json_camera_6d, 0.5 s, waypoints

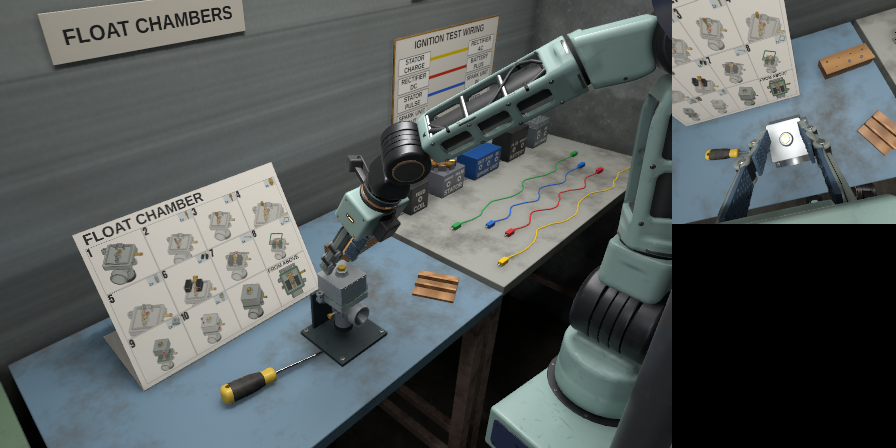R 10 60 926, -31 57 76, 74 -36 57, 50. Base. Camera 719, -3 -86 -52
{"arm": {"position": [0.010, 0.060, 0.926], "rotation": [-0.599, -0.740, 0.305, 0.739, -0.364, 0.567], "gripper": 0.050}, "base": [0.000, 0.000, 0.000]}

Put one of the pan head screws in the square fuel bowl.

{"arm": {"position": [0.009, -0.013, 1.055], "rotation": [-0.365, -0.684, 0.632, 0.916, -0.142, 0.375], "gripper": 0.022}, "base": [0.000, 0.000, 0.000]}
